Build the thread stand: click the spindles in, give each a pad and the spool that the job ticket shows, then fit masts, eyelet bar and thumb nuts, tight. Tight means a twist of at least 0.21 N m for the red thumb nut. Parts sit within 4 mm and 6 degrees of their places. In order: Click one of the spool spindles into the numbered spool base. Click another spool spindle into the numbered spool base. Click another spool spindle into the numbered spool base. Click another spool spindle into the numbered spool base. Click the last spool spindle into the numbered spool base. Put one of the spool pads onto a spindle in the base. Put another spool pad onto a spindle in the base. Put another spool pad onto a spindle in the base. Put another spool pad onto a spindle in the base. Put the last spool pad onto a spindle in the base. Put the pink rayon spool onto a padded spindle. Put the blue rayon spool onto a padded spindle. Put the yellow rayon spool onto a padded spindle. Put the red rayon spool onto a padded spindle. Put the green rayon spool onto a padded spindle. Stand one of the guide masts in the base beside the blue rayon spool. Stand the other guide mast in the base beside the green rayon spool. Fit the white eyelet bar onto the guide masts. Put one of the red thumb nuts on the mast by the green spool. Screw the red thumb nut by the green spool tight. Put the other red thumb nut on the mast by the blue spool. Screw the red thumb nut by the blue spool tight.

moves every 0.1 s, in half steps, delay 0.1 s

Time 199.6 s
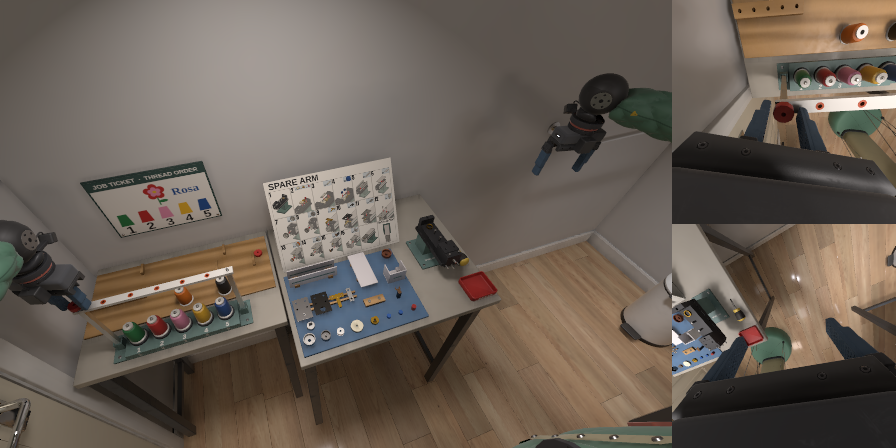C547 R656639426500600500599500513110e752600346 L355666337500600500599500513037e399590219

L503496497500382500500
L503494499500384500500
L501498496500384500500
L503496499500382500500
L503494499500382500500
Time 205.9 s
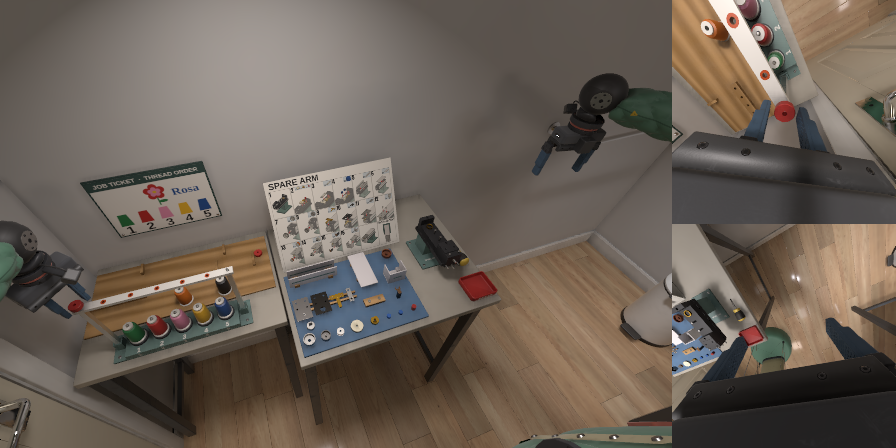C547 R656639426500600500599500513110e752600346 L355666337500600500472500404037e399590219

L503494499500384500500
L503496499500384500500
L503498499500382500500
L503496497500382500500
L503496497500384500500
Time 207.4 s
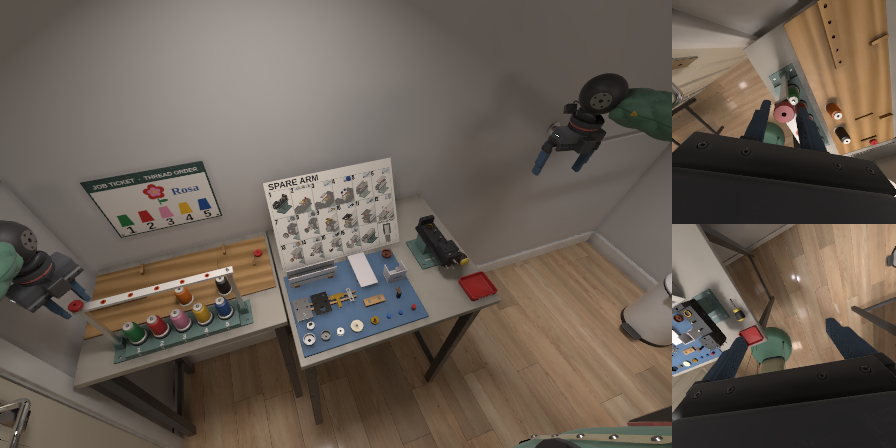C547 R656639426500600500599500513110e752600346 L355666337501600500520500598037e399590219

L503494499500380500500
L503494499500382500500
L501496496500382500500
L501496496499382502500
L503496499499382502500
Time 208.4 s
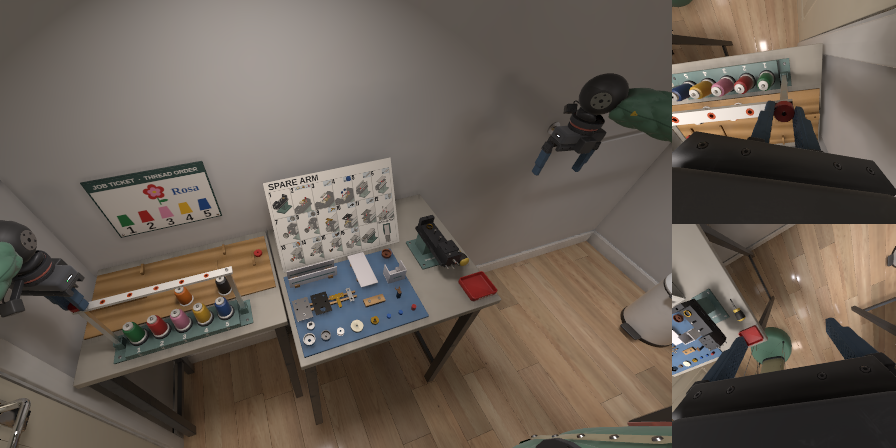C547 R656639426500600500599500513110e752600346 L355666337501600500400501503026e399591219

L503496497500532500500
L503496499500578500500
L503496499500608500500
L503496499500620500500
L503496497500620500500
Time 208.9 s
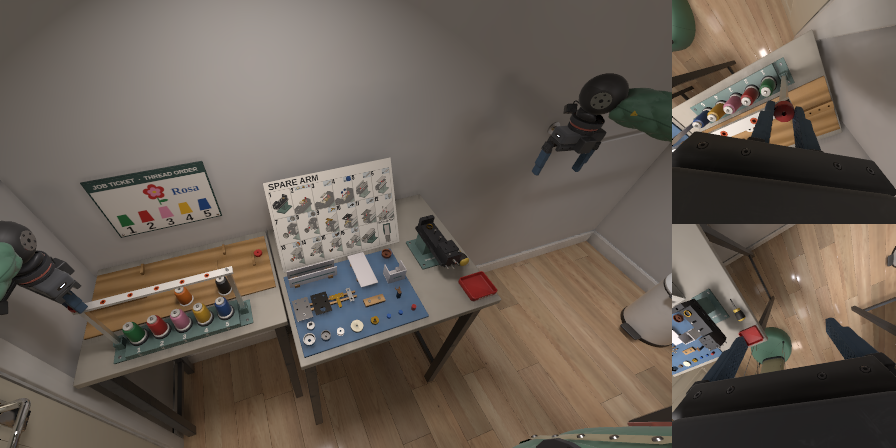C547 R656639426500600500599500513110e752600346 L355666337501600500411501545026e399590219

L503496497500618500500
L501496496500616500500
L501496498500618500500e495520513
L501496498500618500500
L503496499500616500500
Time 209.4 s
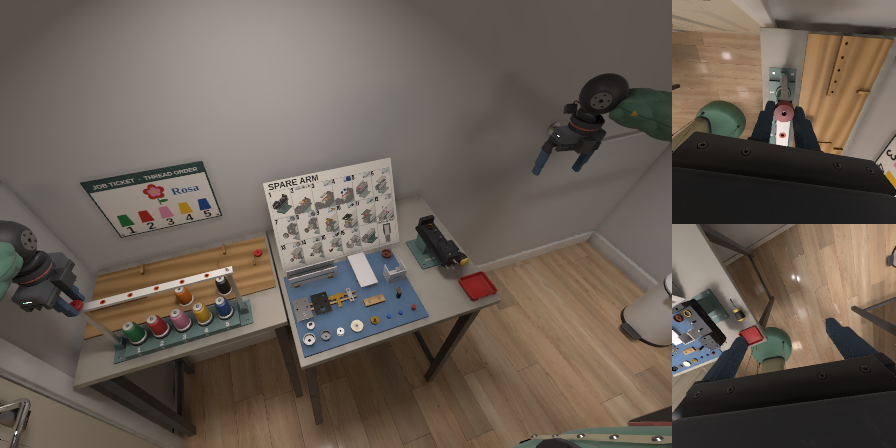C547 R656639426500600500599500513110e752600346 L355666337501600500496500600026e399591219

L503496497500618500500
L503496497502616501500
L503496499500620500500
L503496499500618500500
L503496499500620500500
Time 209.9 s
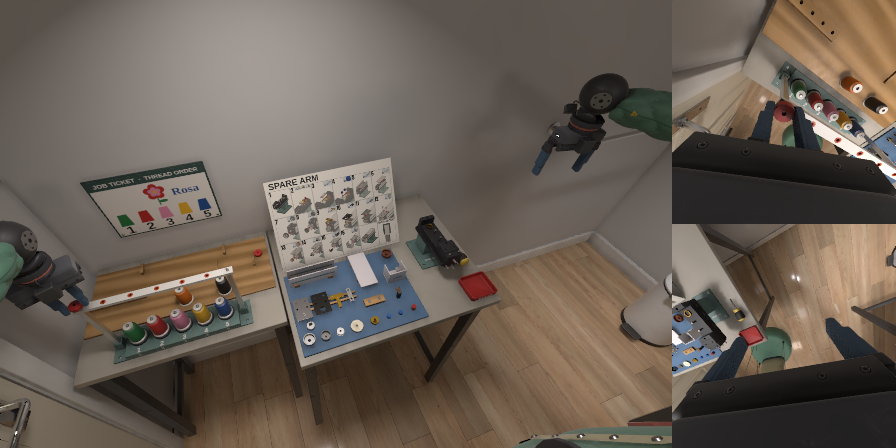C547 R656639426500600500599500513110e752600346 L355666337500600499583500555026e399591219

L501496496500618500500
L503496499500616500500
L503496499500616500500
L503496499500618500500
L503496499500618500500
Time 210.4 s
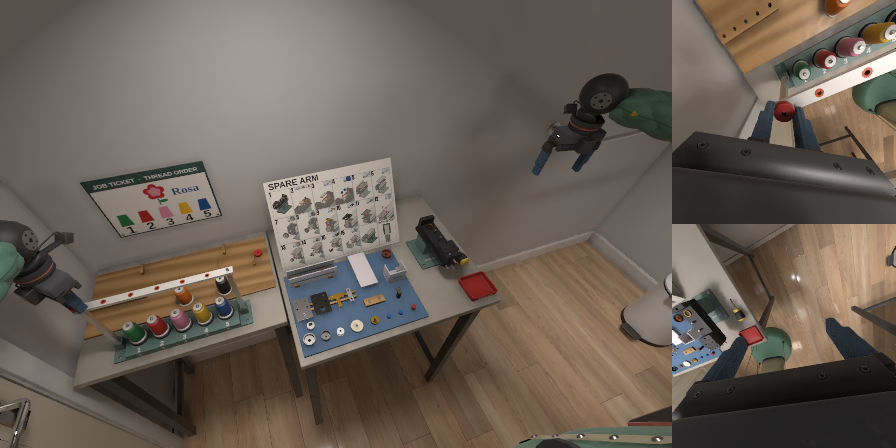C547 R656639426500600500599500513110e752600346 L355666337500600499589500455026e399591219

L503496497500620500500
L503496497500620500500
L503496497500618500500
L503496499500618500500e496518511
L503496499500620500500
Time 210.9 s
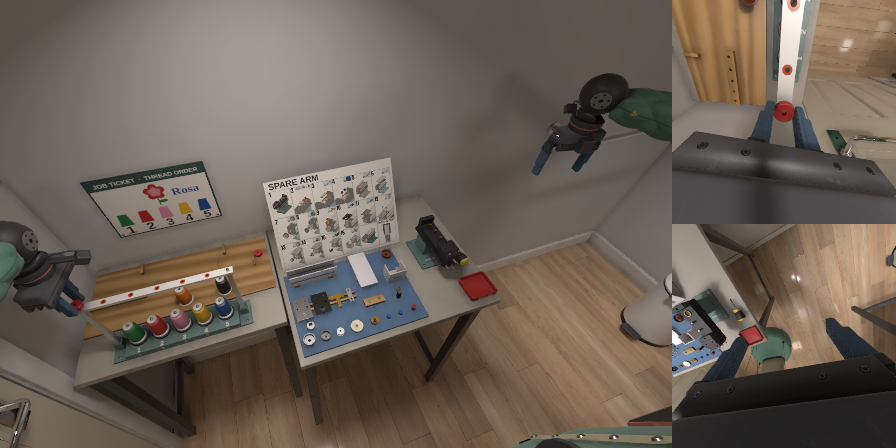C547 R656639426500600500599500513110e752600346 L355666337499600500507500400026e399590219

L503496499500618500500
L503498497500620500500
L503496497500598500511
L503496497500554500500
L503496499500518500500
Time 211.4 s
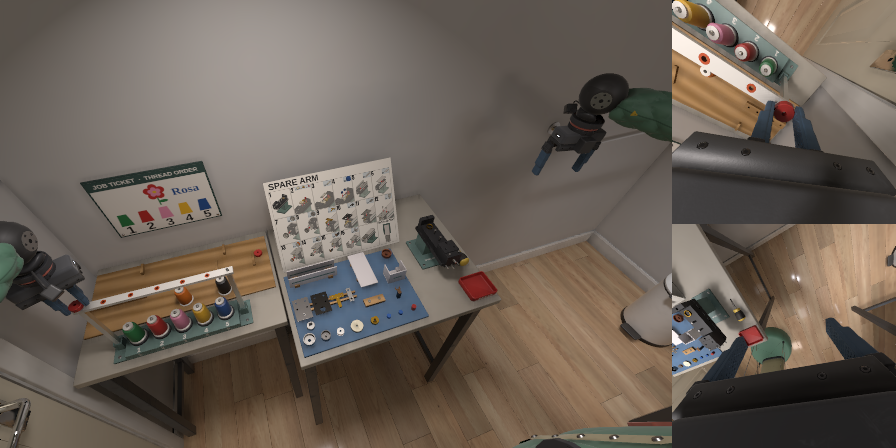C547 R656639426500600500599500513110e752600346 L355666337500600500420500440026e399591219

hold
hold
hold
hold
hold
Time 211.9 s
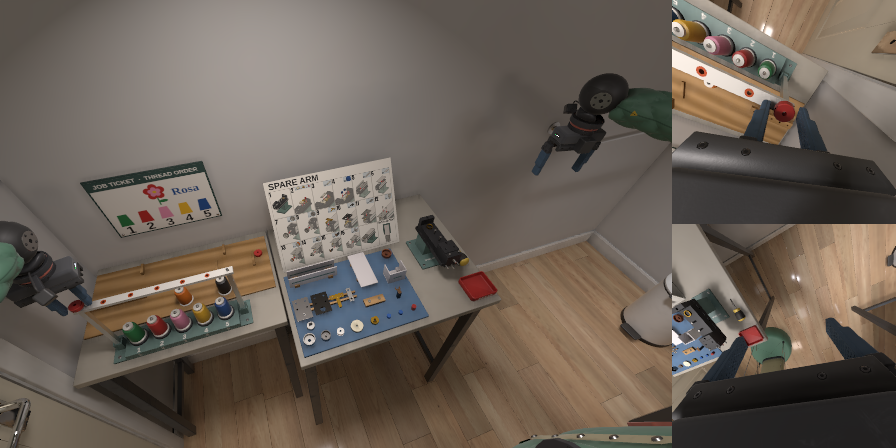C547 R655639426500600500599500513110e752600346 L355666337500600500415500447037e399591219

hold
L501496496
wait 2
L503496499
L503496499500480500500
L503496499500438500500
L503496497500402500500
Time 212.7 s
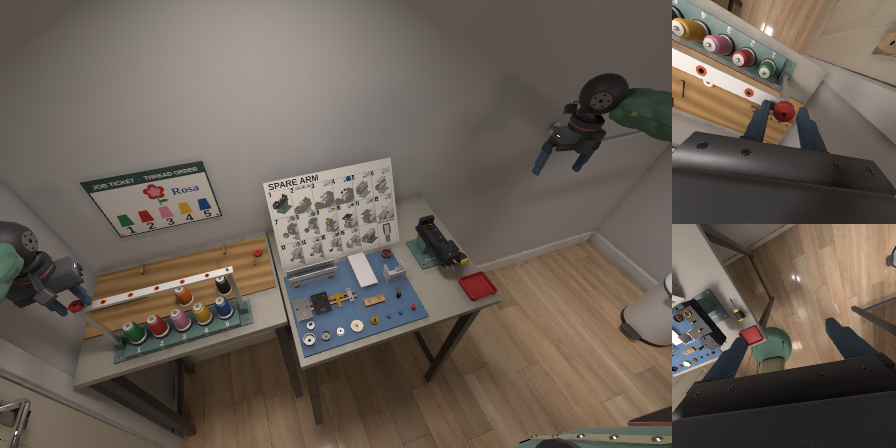C547 R656639426500600500599500513110e752600346 L355666337500600500421500439037e399591219

L503496497500388500500
L503496497500386500500
L503496499500388500500
L503496499500386500500
L503496499500386500500
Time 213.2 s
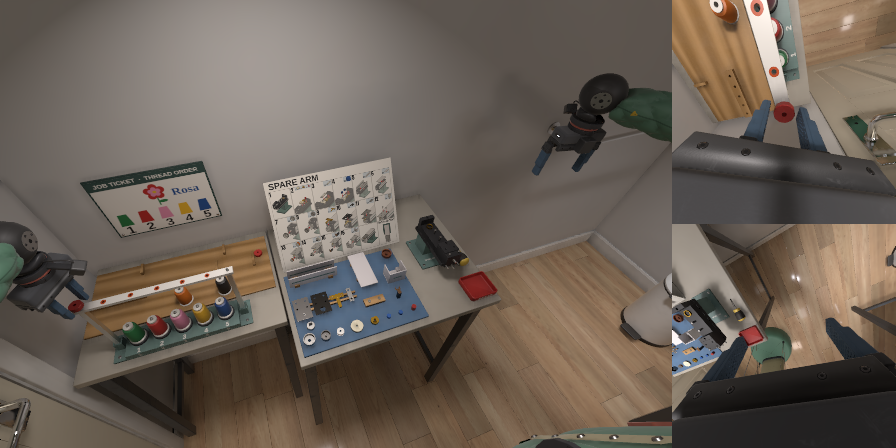C547 R656639426500600500599500513110e752600346 L355666337500600500496500400037e399590219

L503496497499386502500
L501496496499388502500
L501494496500386500500e495518513
L503494499500386500500
L504494500500388500500
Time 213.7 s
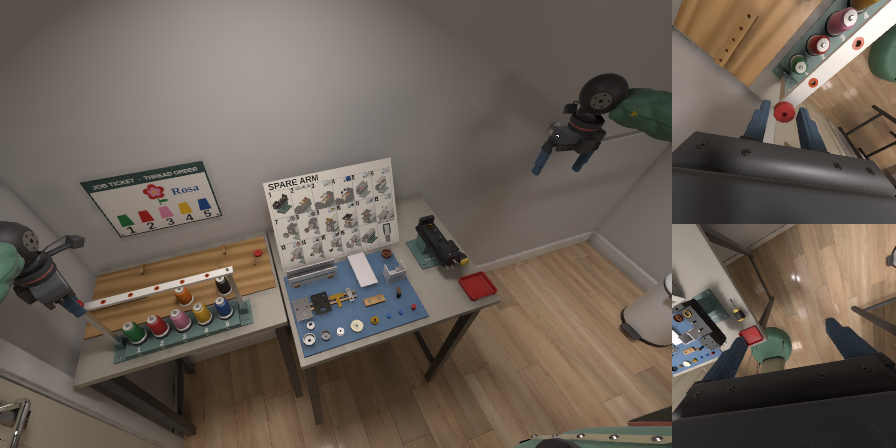C547 R656639426500600500599500513110e752600346 L355666337500600500588500453037e399591219

L503498497500388500500
L501498496500386500500
L503496499500388500500
L503496499500384500500
L503494499500388500500
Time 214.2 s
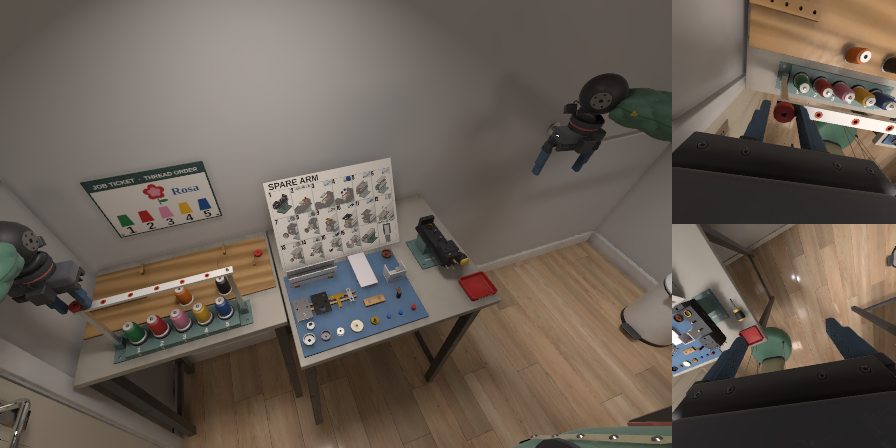C547 R656639426500600500599500513110e752600346 L355666337500600499592500539037e399591219

L501496496500386500500
L503496497500386500500
L503496499499386502500
L503494499499388502500
L503496499502388501500
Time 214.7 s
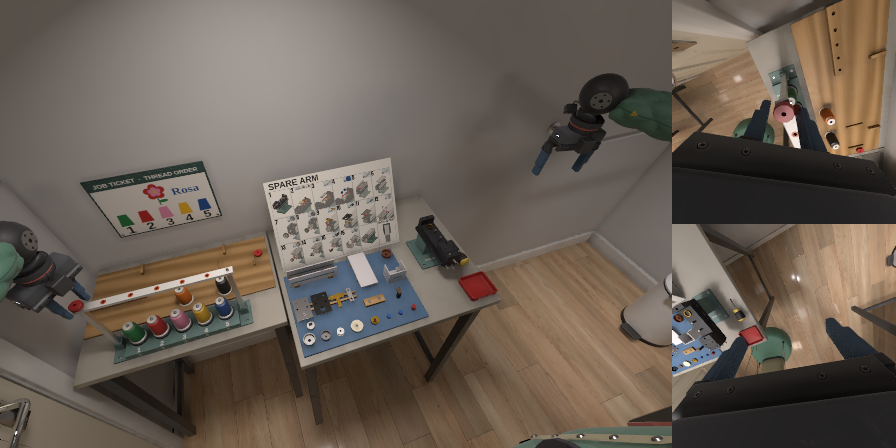C547 R655639426500600500599500513110e752600346 L355666337500600499516501599037e399591219

L501496496502402501463
L503496497500442500500
hold
hold
L503496499500518500500
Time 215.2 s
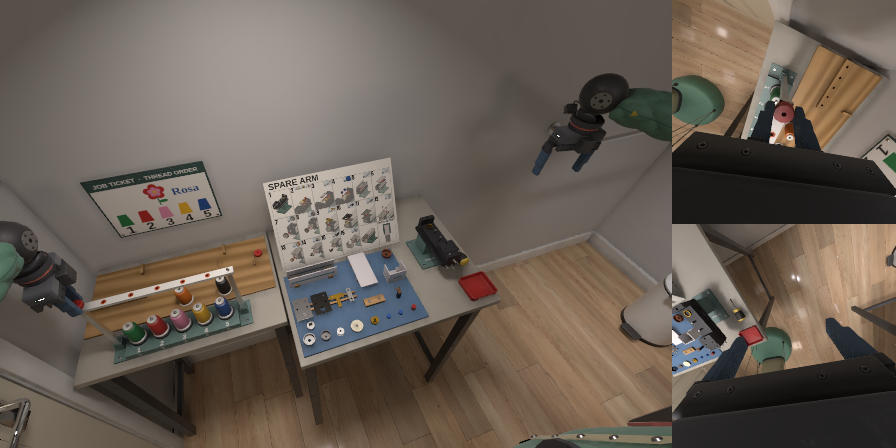C547 R656639426500600500599500513110e752600346 L355666337500600500453500588027e399590219

L501496496500560500500
L501496496500598500500
L501496496500616500500e495518513
L503496499500616500500
L503496499500616500500
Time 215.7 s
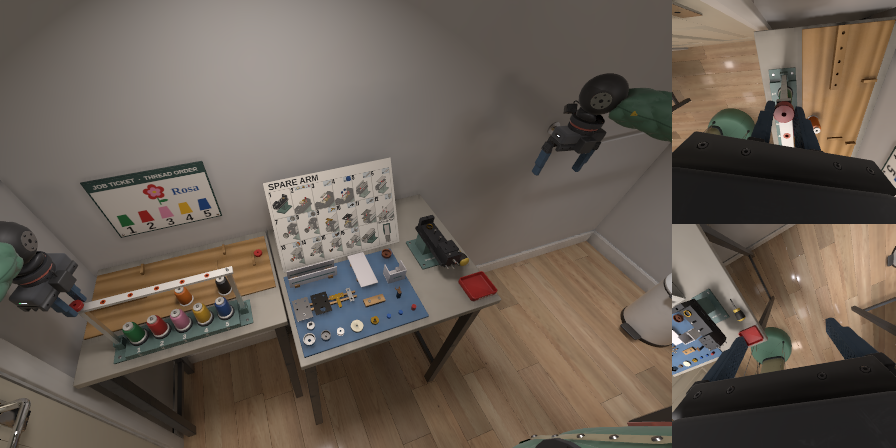C547 R656639426500600500599500513110e752600346 L355666337501600500510500600026e399591219

L503496499500616500500
L503496499500618500500
L503496499500616500500
L503496497502620501500
L503494497502620501500
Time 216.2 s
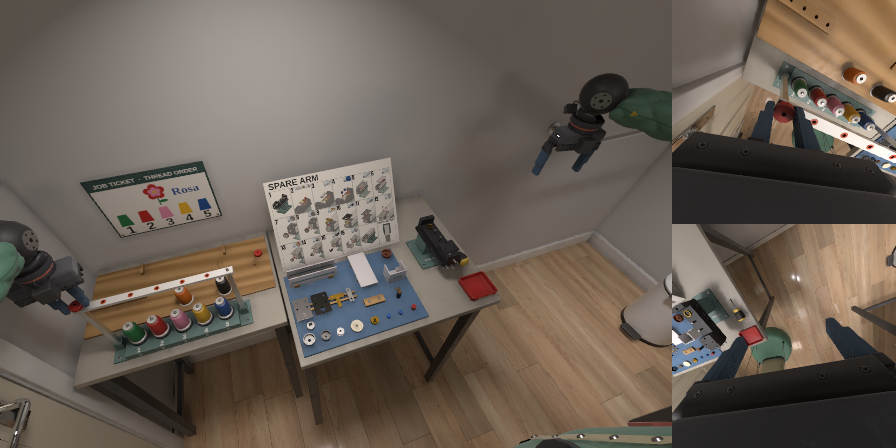C547 R655639426500600500599500513110e752600346 L355666337500600499594500534026e399591219

L503494497500618500500
L503494499500616500500
L503494499500618500500
L503494499500620500500
L503494499502618501500
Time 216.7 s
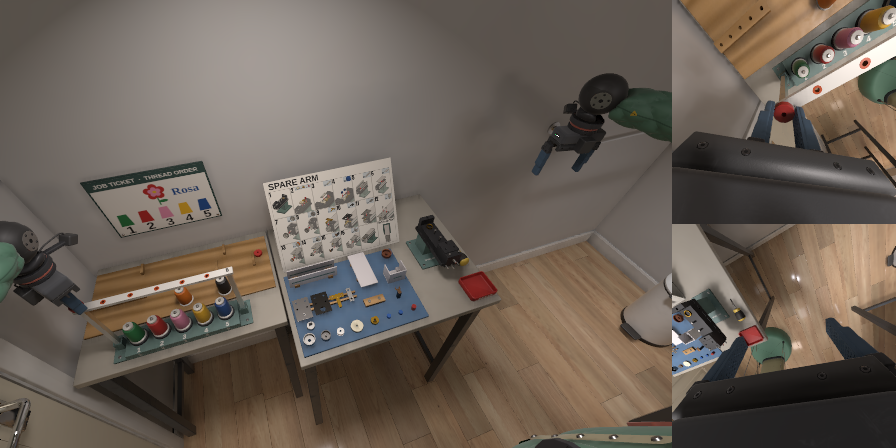C547 R655639426500600500599500513110e752600346 L355666337500600500577500436027e399590219

L503496499502616501500
L501496498500620500500e496518511
L501496498500600500500
L503496499500562500500
hold
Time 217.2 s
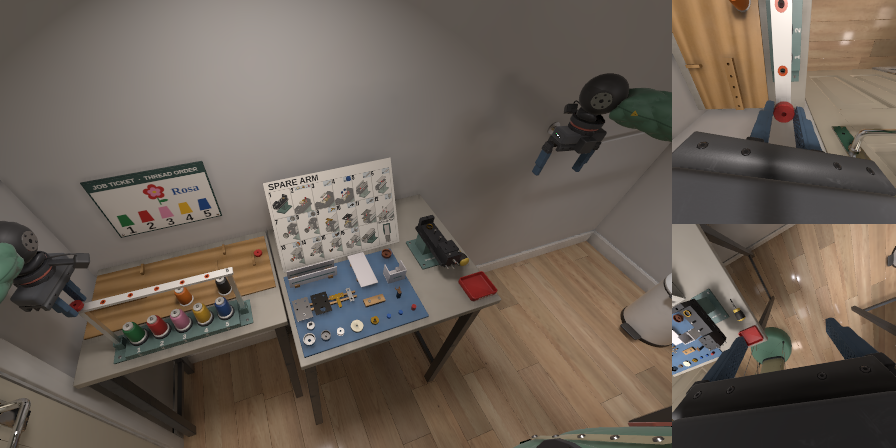C547 R656639426500600500599500513110e752600346 L355666337500600500499500400028e399591219

hold
L503496499502546501500
L503496499502588501500
L503496499500574500500
L503496499500534500500
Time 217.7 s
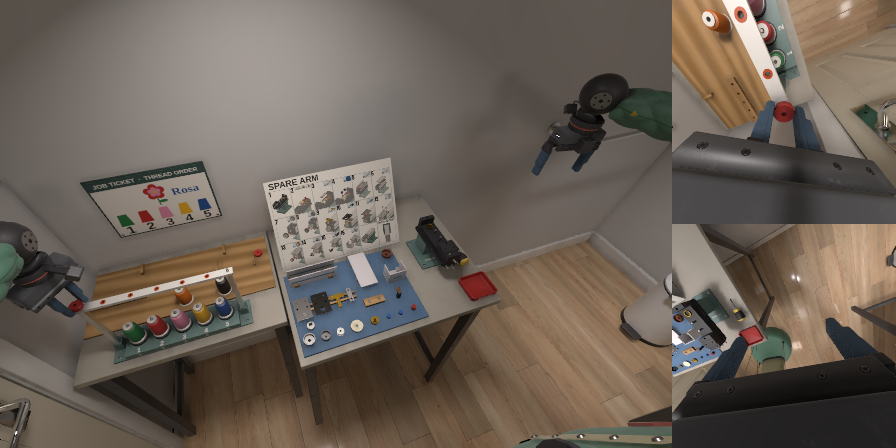C547 R656639426500600500599500513110e752600346 L355666337500600500462500408028e399591219

hold
hold
L503496499502500501510
L503496499502500501509
hold
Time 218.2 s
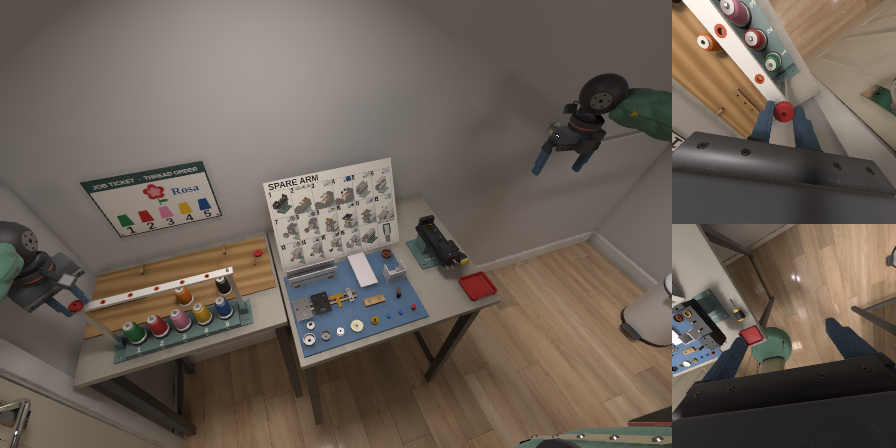C547 R655639426500600500599500513110e752600346 L355666337500600500449500414028e399591219

L503496497500500500500
hold
hold
hold
hold
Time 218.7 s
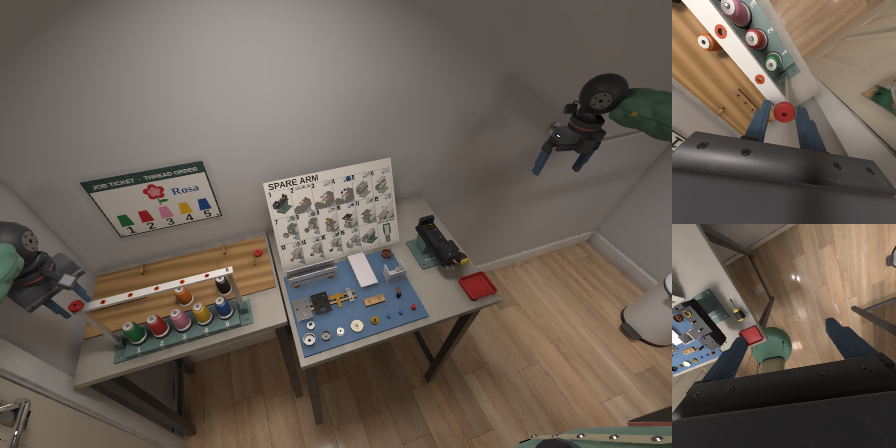C547 R656639426500600500599500513110e752600346 L355666337500600500449500414036e399591219

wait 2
R503494499 L503492499
R503484497e490490509 L503482499e498500516
R503468497e490474509 L501466498e498484516
R503452497e489462511 L501450496e497472514
R503448497e489460511 L503446497e497470514
R503450497e489458511 L503446499e498468516
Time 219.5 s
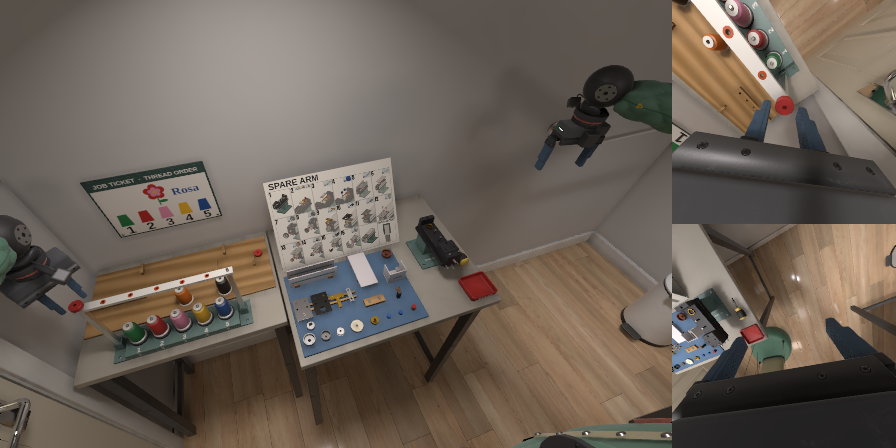C547 R656632426500600500599500513110e752593346 L355659337500600500449500414036e399584218

R503454499e489458511 L503452499e497466518
R503456499e489460511 L503454499e498468516
R503460499e489464511 L503460499e498472516
R503464499e489468511 L503462497e496474516
R503460497e489464511 L503458497e496472516
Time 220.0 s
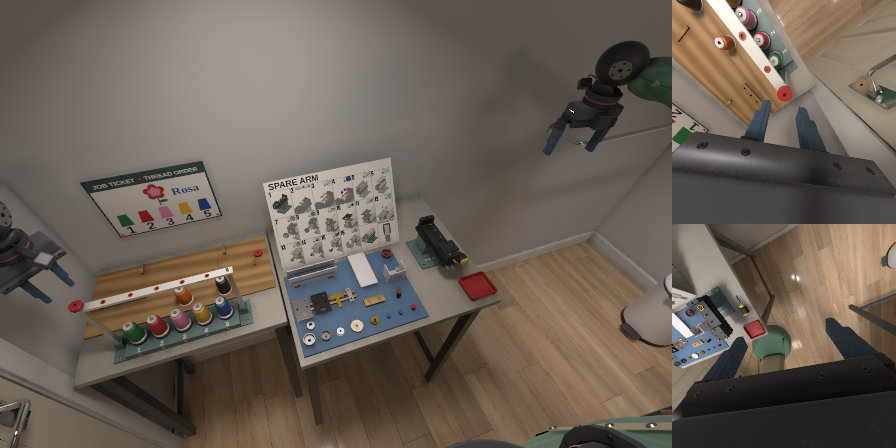C547 R656622426500600500599500513110e752584346 L355649337500600500449500414036e399576218

R503456497e490458509 L503454497e498466516
R503466497e490462509 L503466497e497468518
L503480497e497486518
hold
hold
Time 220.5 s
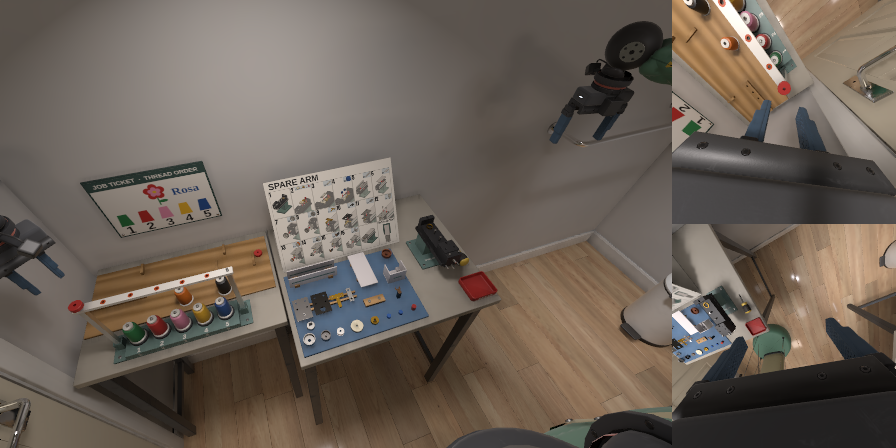C547 R656614426500600500599500513110e752575345 L355641337500600500449500414036e399566218

hold
hold
L515506510
L533520525500498500500
R503496497 L556540549500492500500
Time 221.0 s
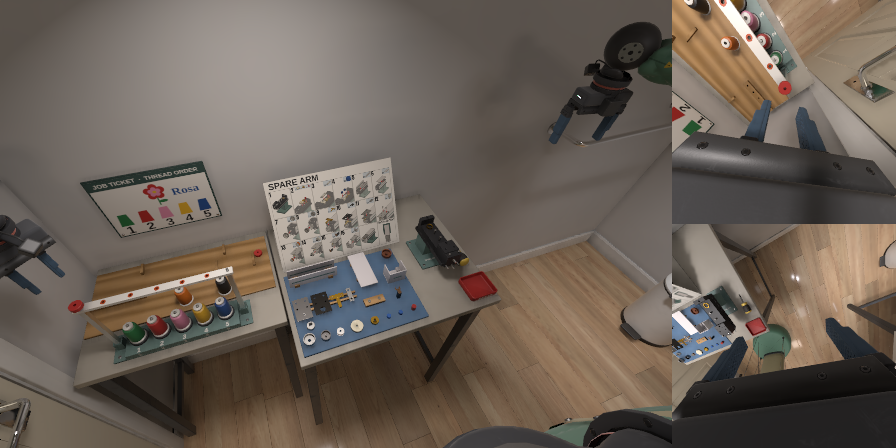C547 R656614426500600500599500513110e752575345 L357643339500600500449500414036e398568221

L570552563500484500500
L581562575500480500500
L584564579500476500500
L586564577500474500500
L585562575500472500500
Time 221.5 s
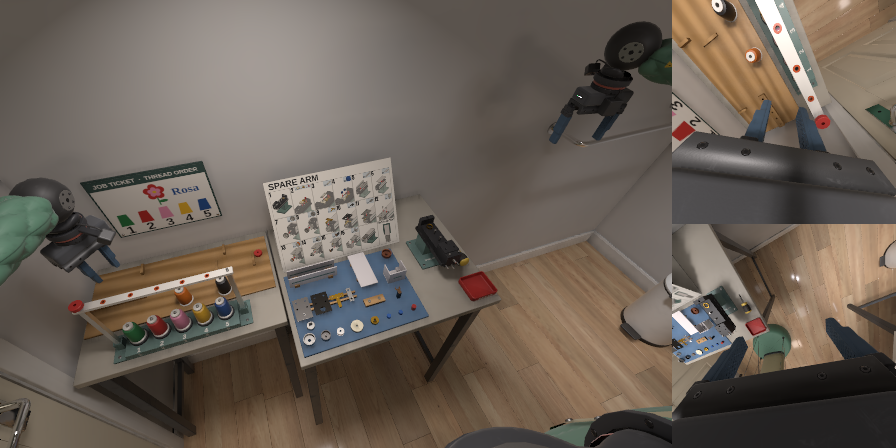C547 R655614427500600500599500513110e752575346 L373656355500600500461500408036e397576232

L585562575500472500500
L584562577502470501500
L586564579502470501500e515562596
L583562576500470500500e519558597
L587564580500470500500
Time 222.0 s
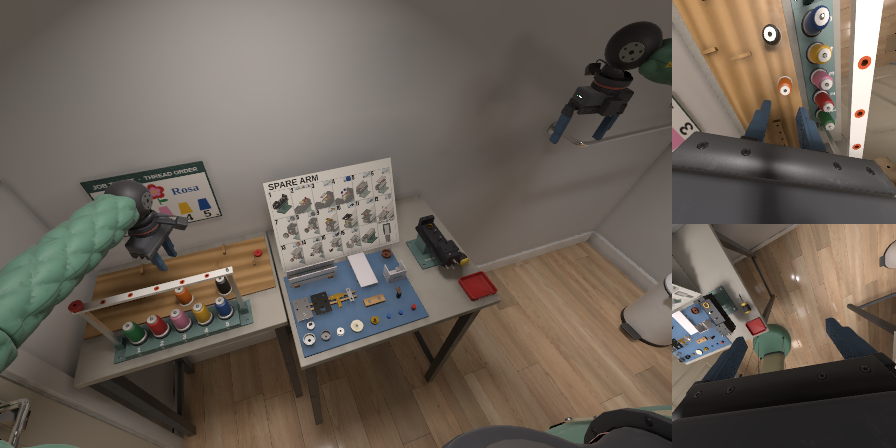C547 R655614426500600500599500513110e752575345 L394673374500600500486500401036e399589250

L586564577500470500500
L583562576500470500500
L583564576501472503500
L583562574501474503500
L585564575500476500500
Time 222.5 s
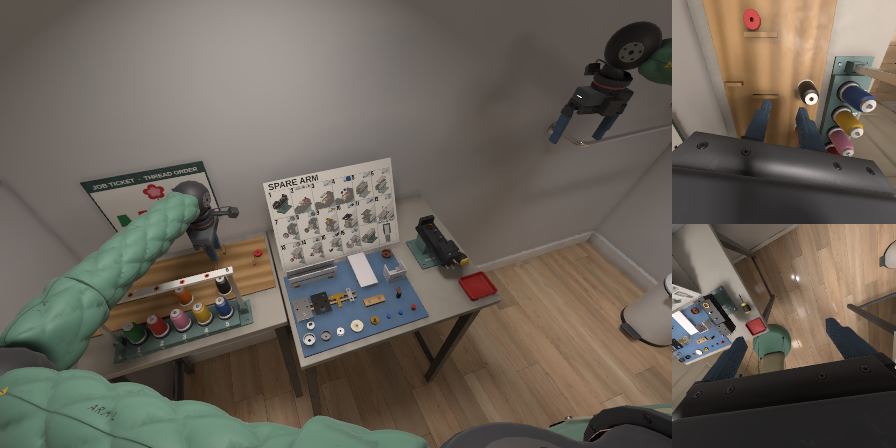C547 R655614426500600500599500513110e752575345 L415691395500600500513500401036e406604272

L581564573500476500500
L576564569502480501500
L554552548502488501500e549542574
L534538528502494501500
L515516512
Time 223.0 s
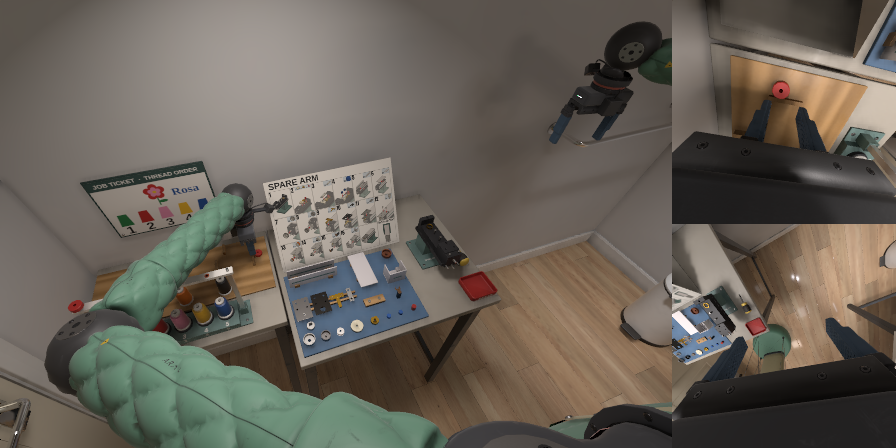C547 R656614427500600500599500513110e752575345 L434708413500600499530499405036e417618291

hold
L499496497500500500500
hold
L501500498
L500514500
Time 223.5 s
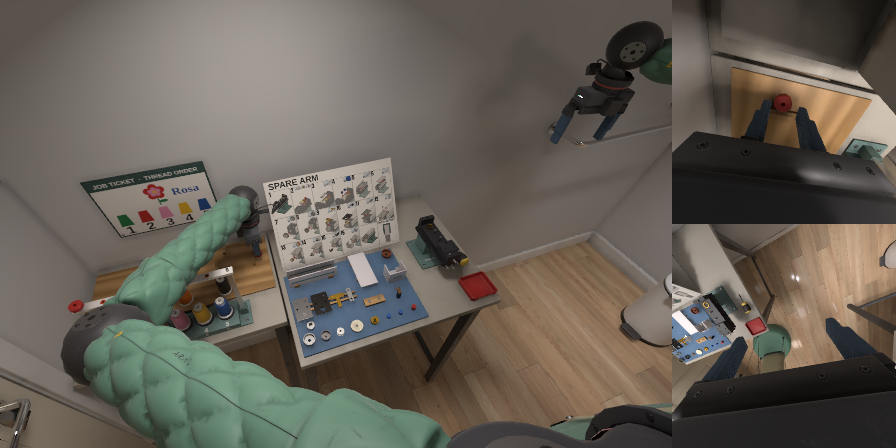C547 R656614426500600500599500513110e753575345 L436711415500600500531500405036e419619294

L500530500
L501532498
L501524498
L501510498
hold
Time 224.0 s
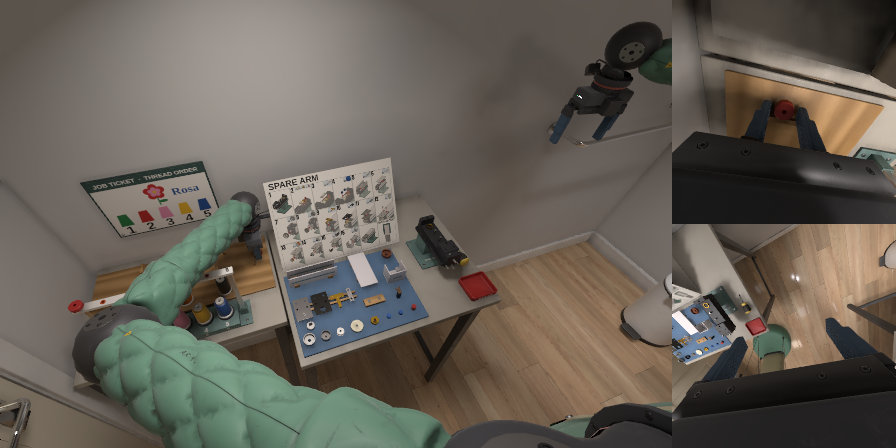C547 R656614426500600500599500513110e753575345 L435717415500600500531500405036e421622295

hold
L501496496500500500464
hold
L501498498
hold
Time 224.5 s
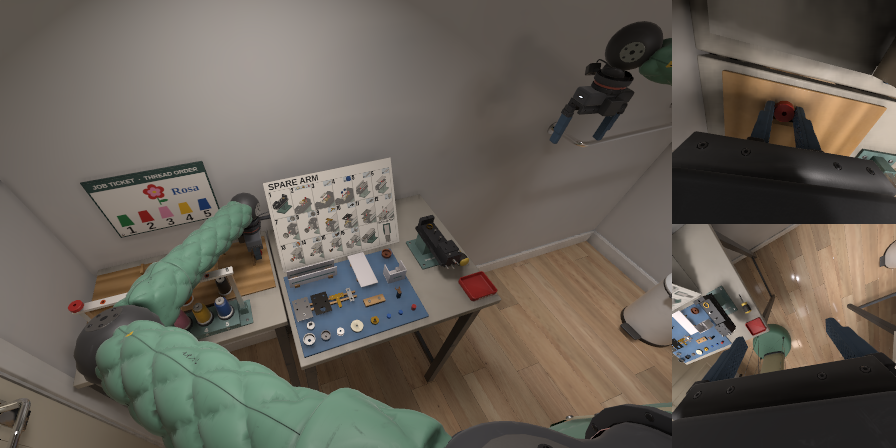C547 R656614426500600500599500513110e753575345 L435718415500600500531500405027e421622295

hold
hold
L501478496
L502454490500494500500
L500428472500472500500
L500416455500448500500
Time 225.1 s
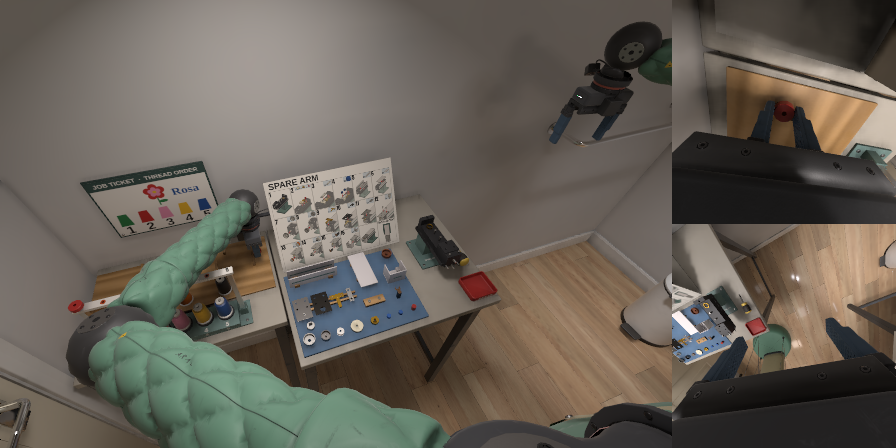C547 R656614427500600500599500513110e753575345 L435711413500600500538500408027e418619292

L498416444500430500500e470468461
L500426442501424498500
L500434444501422498500
L500438449500422500500
L499442451498422499500
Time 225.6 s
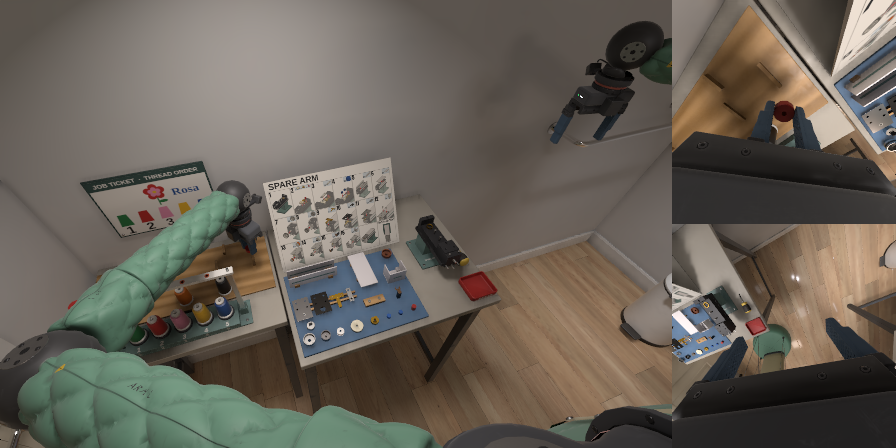C547 R656614426500600500599500513110e753575345 L435692400500600501586500450027e409610277

L499444451498422499500
L499446451500422500500
L501446451500422500500e485474471
L501444451500422500500
L501444451501422498500
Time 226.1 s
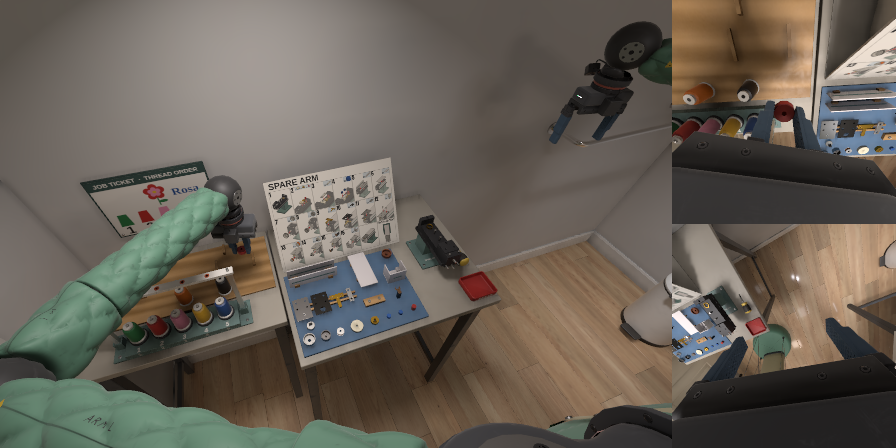C547 R655614426500600500599500513110e752575345 L435681389500600500600500510027e405604267

L500444449501422498500
L500442449500422500500
L501440447498424499500
L500440442498422499500
L499442434500426500500
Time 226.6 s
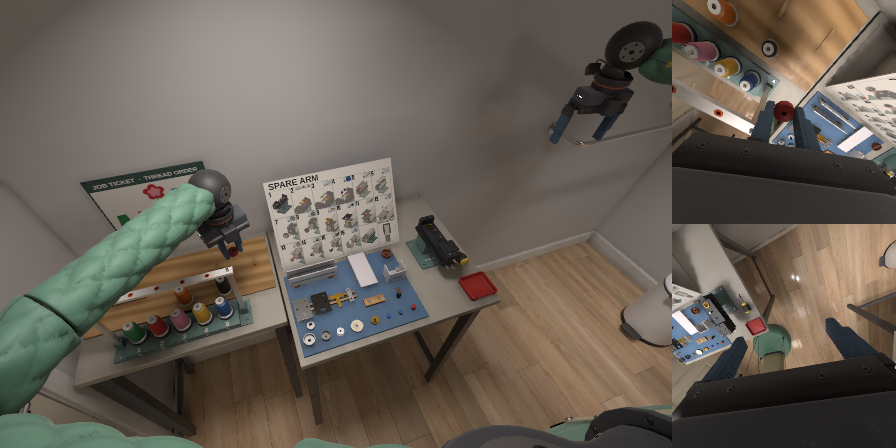C547 R655614426500600500599500513110e752575345 L434667376500600500571500571027e400595255

L501452430500432500500
L501480445501452498500
L502510467501472498500
L502518484498486499500
L501508496
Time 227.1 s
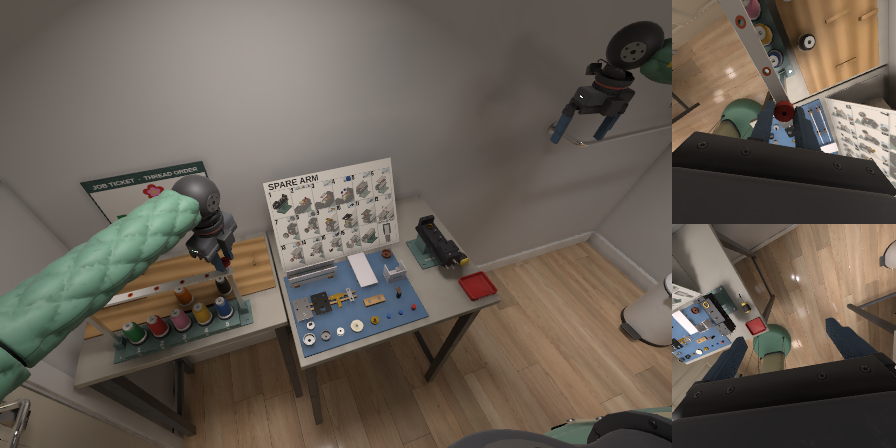C547 R656614426500600500599500513110e752575345 L434662363500600501533499594027e398586243

hold
hold
hold
hold
L502494494
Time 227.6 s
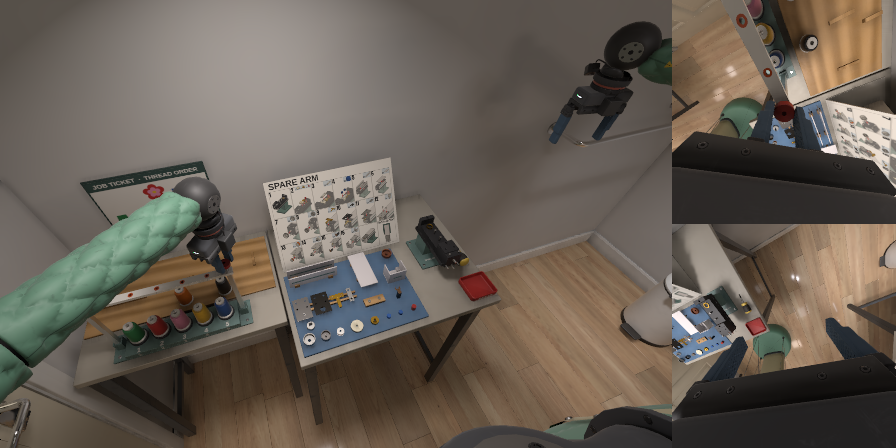C547 R655614426500600500599500513110e752575346 L434662363500600500532500595027e398586242

hold
hold
hold
L504502500
L504508500
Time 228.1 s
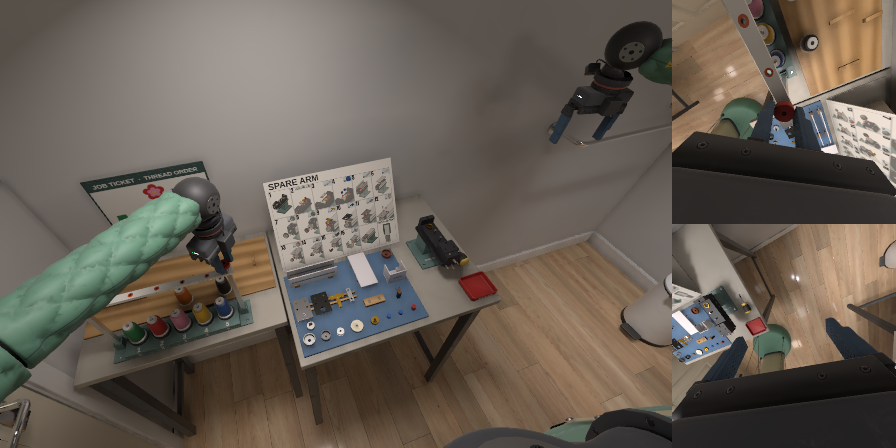C547 R655614426500600500599500513110e752575346 L434662363500600500533500595027e398586242

L503510497502500501500
L503508497
L501504496
L503504499
hold
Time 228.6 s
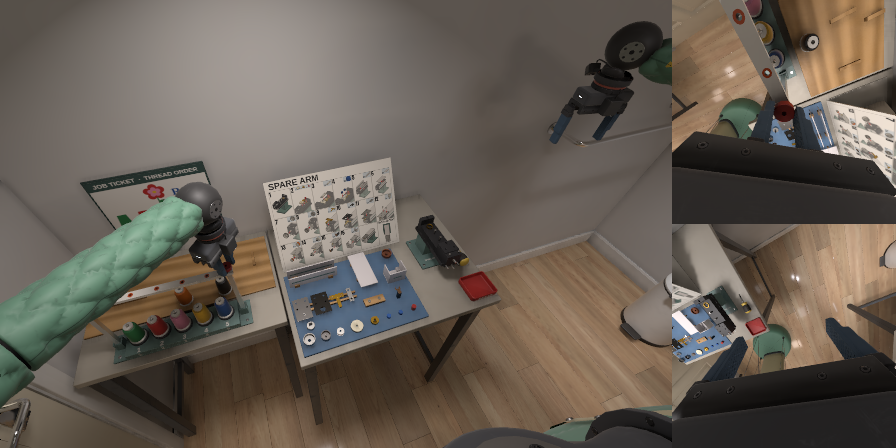C547 R656614426500600500599500513110e752575346 L434665363500600501533499595027e398587242

hold
hold
L501498496500546500500
L501498496500590500500
L501498496500614500500
L503498497500614500500e502506518
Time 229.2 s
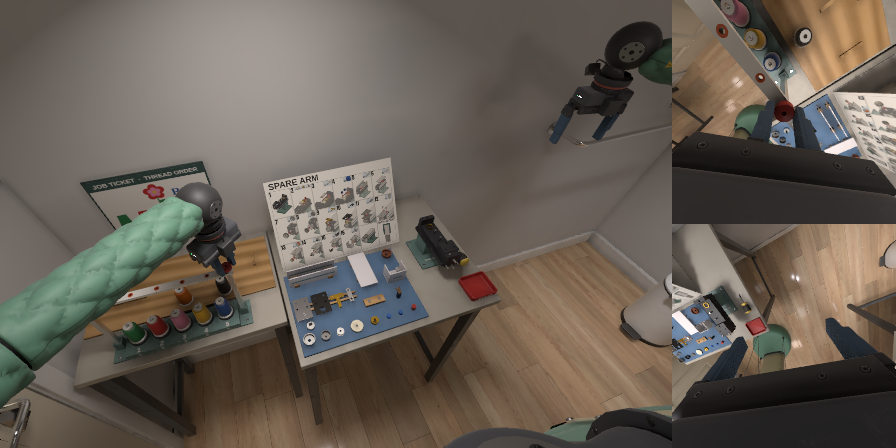C547 R655614426500600500599500513110e752575346 L434665363500600500559500581027e398587243

L503498499500616500500
L503498499500614500500
L501498498500616500500
L501498496501614498500
L501498496501614498500
